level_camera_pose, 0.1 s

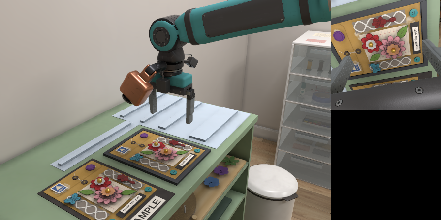R 8 379 796, 0 100 -1, 83 0 -56, 110. Camera 494, -1 42 91, 100 2 0
R502595449500600499583500444110

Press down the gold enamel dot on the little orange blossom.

R506585459500600500583500444110
